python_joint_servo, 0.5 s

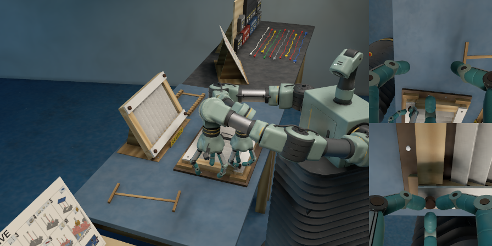R joints 86 35 -80 128 -131 121 32, 378 -126 887, 1 0 -100, -94 -34 -1, 18, tips 0 -17 133, 15 8 133, -15 8 132. L joints 108 8 -92 59 -118 123 7, 586 42 1031, 0 0 -100, 100 -4 0, 68, tips 0 42 147, 37 -21 146, -36 -21 146. Torso joints 280. Base. Camera 1050 1111 1886, -28 -82 -50, -94 33 0
right.servo_j([1.499, 0.609, -1.403, 2.242, -2.278, 2.116, 0.550])
right.gripper.move(0.018)
right.move_thumb(0.000, -0.017, 0.133)
right.move_index(0.015, 0.008, 0.133)
right.move_middle(-0.015, 0.008, 0.132)
left.servo_j([1.884, 0.146, -1.604, 1.037, -2.058, 2.149, 0.123])
left.gripper.move(0.068)
left.move_thumb(0.000, 0.042, 0.147)
left.move_index(0.037, -0.021, 0.146)
left.move_middle(-0.036, -0.021, 0.146)
torso.move(0.280)
base.move(0.000, 0.000, 0.000)

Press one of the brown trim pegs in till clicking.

right.servo_j([1.507, 0.608, -1.395, 2.237, -2.265, 2.121, 0.544])
right.gripper.move(0.001)
right.move_thumb(0.000, -0.007, 0.133)
right.move_index(0.006, 0.003, 0.133)
right.move_middle(-0.008, 0.004, 0.133)
left.move_thumb(0.000, 0.041, 0.147)
